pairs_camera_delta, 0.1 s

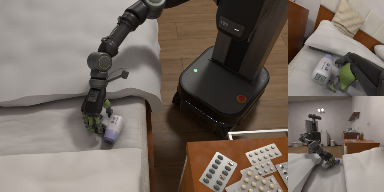R -141 94 932, 23 75 62, -43 65 -62, 63, tips 16 11 113, 25 89 113, 6 90 115, -11 90 112, -28 87 96. Camera 1377, -3 -57 -82

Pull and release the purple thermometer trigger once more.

position x=+2 y=-2 z=+2 rotation rx=+0.0 ry=-0.2 rz=-0.4 grip=-7 thumb thumb_x=+0 thumb_y=+5 thumb_z=+1 index index_x=+0 index_y=-4 index_z=+1 middle middle_x=+0 middle_y=-3 middle_z=+0 ring ring_x=+0 ring_y=-2 ring_z=+0 little little_x=+0 little_y=-4 little_z=+2
